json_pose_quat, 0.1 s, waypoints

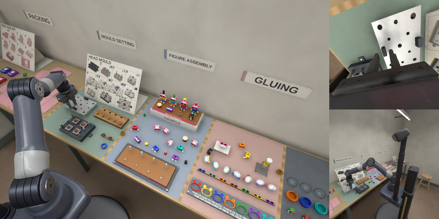R 539 360 867, 0 0 -100, 100 -3 0, 30. Base. Camera 48 -525 1736, 61 29 -74, 43 -90 0
{"arm": {"position": [0.539, 0.360, 0.867], "rotation": [0.003, 0.718, 0.696, 0.000], "gripper": 0.030}, "base": [0.000, 0.000, 0.000]}

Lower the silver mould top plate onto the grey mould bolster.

{"arm": {"position": [0.539, 0.360, 0.861], "rotation": [0.003, 0.719, 0.695, 0.001]}}
